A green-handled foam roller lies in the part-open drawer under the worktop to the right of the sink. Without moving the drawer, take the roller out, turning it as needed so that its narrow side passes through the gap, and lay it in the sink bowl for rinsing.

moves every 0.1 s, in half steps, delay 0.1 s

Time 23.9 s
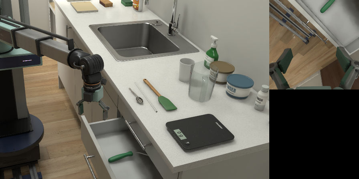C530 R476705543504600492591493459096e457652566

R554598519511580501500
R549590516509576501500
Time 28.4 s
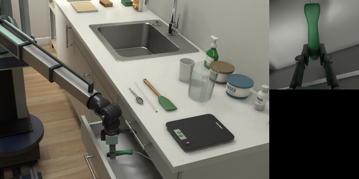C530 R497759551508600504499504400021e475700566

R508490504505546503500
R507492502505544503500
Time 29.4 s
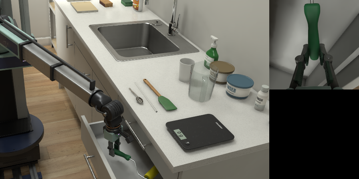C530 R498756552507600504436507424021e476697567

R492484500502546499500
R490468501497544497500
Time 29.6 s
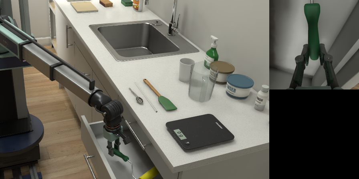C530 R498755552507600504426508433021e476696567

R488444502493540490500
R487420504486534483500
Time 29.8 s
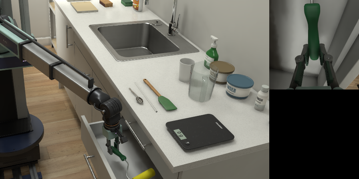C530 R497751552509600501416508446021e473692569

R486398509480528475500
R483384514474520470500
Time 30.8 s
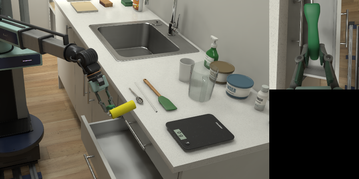C530 R489699564547578460415529456021e444658603

R493436523484502484500
R495462512491502490500
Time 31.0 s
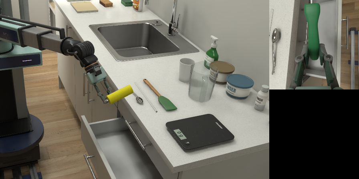C530 R488692566551573455416531455021e441655608

R499482504494500495500
hold
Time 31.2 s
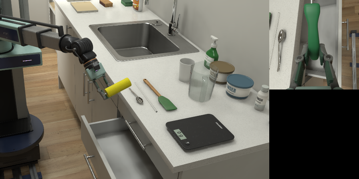C530 R488691567552572454416532455021e440654609

R500498500
hold
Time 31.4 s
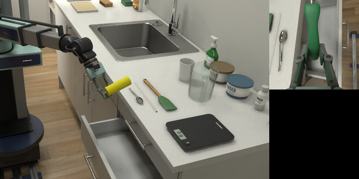C530 R488690567552571453417532455021e440654609

hold
R499498511499500498500
R498494526499498496500
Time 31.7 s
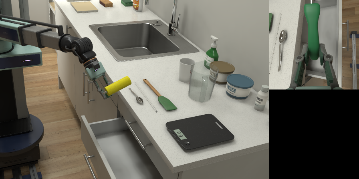C530 R488690567552571453417532455021e440654610

R498486553498496494500
R495478577500496492500
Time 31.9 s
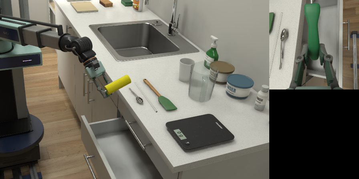C530 R488690569554570453417532454021e439654611

R495472602499494490500
R496470619498492488500
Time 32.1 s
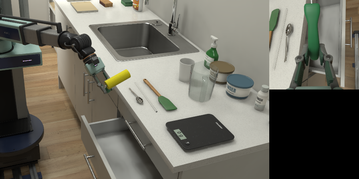C530 R488688576556569454419534453021e437653616

R496470627501490489500
R497472631503490491500
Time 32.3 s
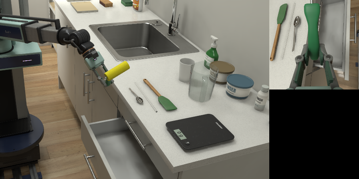C530 R487685587559567455421537451021e435652625

R500474632506490492500
R502478634506490492500
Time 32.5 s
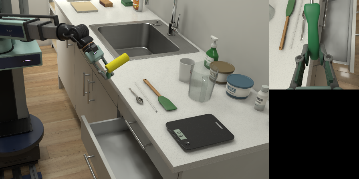C530 R487682601563565458424540449021e431650639

R504482633506488494500
R505484635508488493500
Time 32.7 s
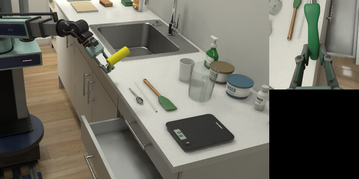C530 R487681610565565460426542448021e430650643

R509490634511488494500
R511492635511488496500
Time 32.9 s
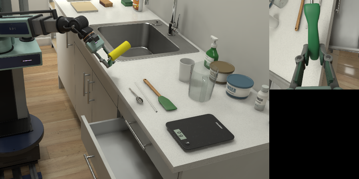C530 R488679622567564464429545446021e428649651

R513496634512488498500
R513496634513490500500
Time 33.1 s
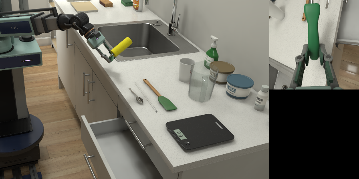C530 R489679633569565468431547445021e428649659

R515498634513490502500
R517498635512490505500
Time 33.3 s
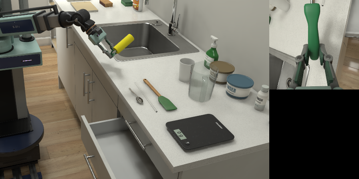C530 R490678645570566473432549445021e427648667

R519498634511492509500
R519498634512492511500
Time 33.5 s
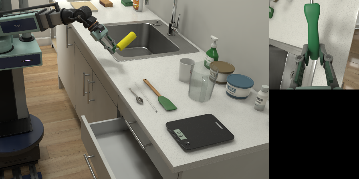C530 R491678657570568477433550445021e428647675

R519500633511494513500
R519500633509494516500
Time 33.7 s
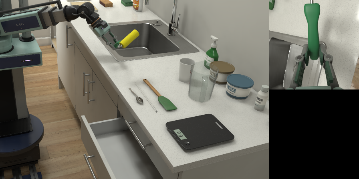C530 R493678668568571481432549445021e431646683

R517502633508496518500
R517504633509496520500
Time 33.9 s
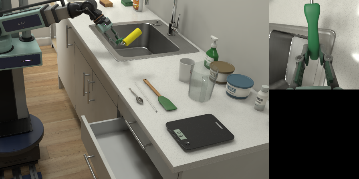C530 R495678680564575483431547446021e434644691

R512508632507498523500
R512512632507498523500
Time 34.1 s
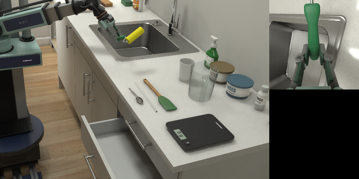C530 R496679692560579486428544446021e437642699

R509516634505498523500
R506522632505500523500
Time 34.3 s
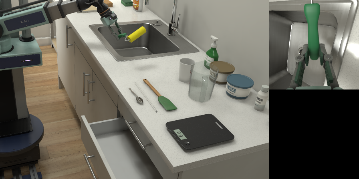C530 R497680703554583487426540447021e442641708

R504528631504500526500
R501534630505500528500
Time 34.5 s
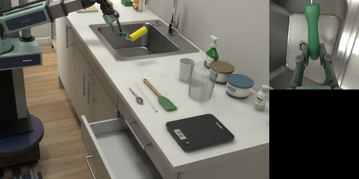C530 R498682715548587488423536447021e446640717

R502544625503500529500
R502554621505500530500
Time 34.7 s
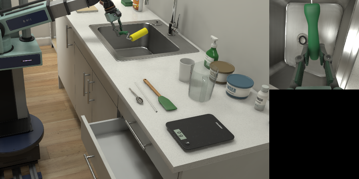C530 R498685726541591489420529448021e450640726

R504570612506500532500
R507584601508500533500
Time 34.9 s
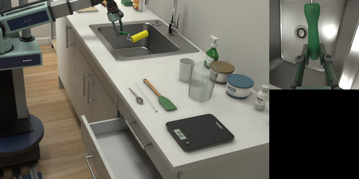C530 R498691739530595491417521448021e458644738

R511600582509500535500
R515612562510502532500
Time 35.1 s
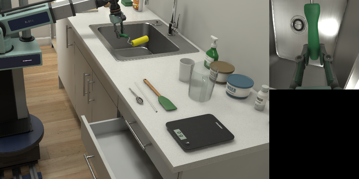C530 R499697745523597492416516449021e461646742

R518622543512502530500
R515624527510502524500
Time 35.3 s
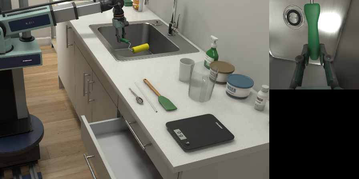C530 R500707750513599495414509449021e467653746

R513616515508500518500
R509604508506500513500
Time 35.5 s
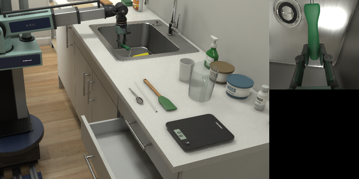C530 R501718752505600498413504450021e473662747

R505582503
R503564501501500504500
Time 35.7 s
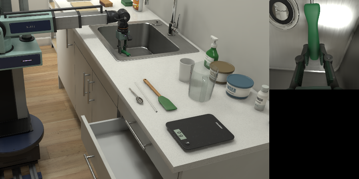C530 R502727753502600500413501450021e477670747

R502544499
R502534499
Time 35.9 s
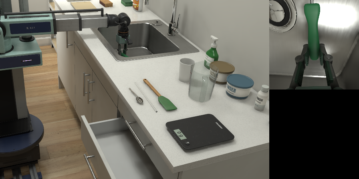C530 R502733753501600500413501450021e478675747

R502522499
R500514500
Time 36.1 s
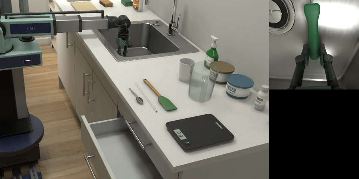C530 R503735753500600500413500450021e478678747

R500508500
hold
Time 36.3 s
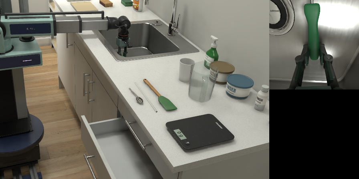C530 R503737753501600500413500450021e478679747

hold
hold
R500500500500500500540
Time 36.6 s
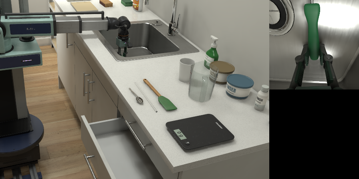C530 R503737753501600500413500450021e478680747

R500500500500500500540
R500500500500500500540
R500500500500500500540
R500500500500500500540
R500500500500500500540
R500500500500500500540
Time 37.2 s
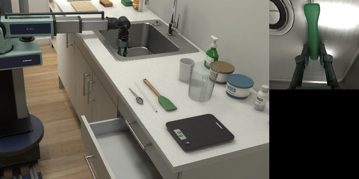C530 R503737753501600500413501450023e478680747

R500500500500500500540
R500500500500500500536
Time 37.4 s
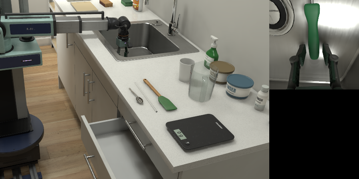C530 R503737753501600500413501450051e478680747

hold
hold
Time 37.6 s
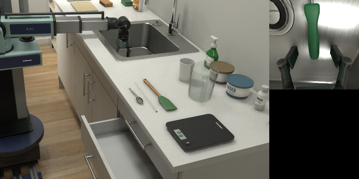C530 R503737753501600500413501450075e478680747

hold
R500498500
R500490500
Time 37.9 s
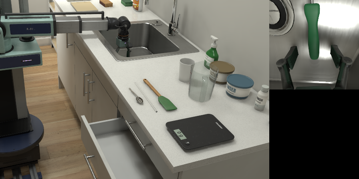C530 R503737753501600500413501450075e478680747

R500478500501500497500
R500460500502500493500
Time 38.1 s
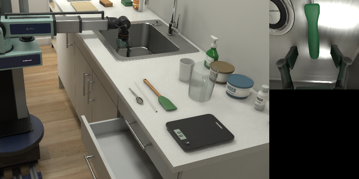C530 R503736753501600500413501450075e478680747

R502444499503500489500
R504422501506500479500
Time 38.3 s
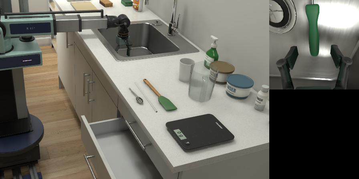C530 R503733753503600501413503450075e477677746

R504406501507500470500
R504398499509500463500
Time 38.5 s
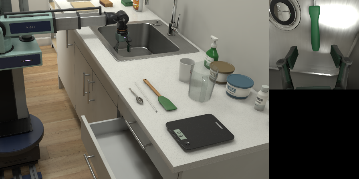C530 R503726753509600502414509450075e475672746

R501398497511500461500
R499400498510500459500
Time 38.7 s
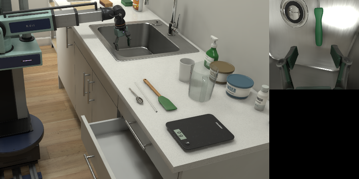C530 R503716753520598505415520451075e470665744

R497402497510500459500
R492406496512500458500
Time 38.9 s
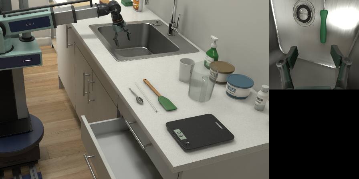C530 R503708753532594508419532451075e463659742

R488410495512500458500
R481418493511500461500
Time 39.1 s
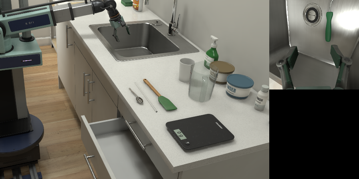C530 R502698752546588512424546453075e453653739

R479430494508500466500
R481450493505500475500
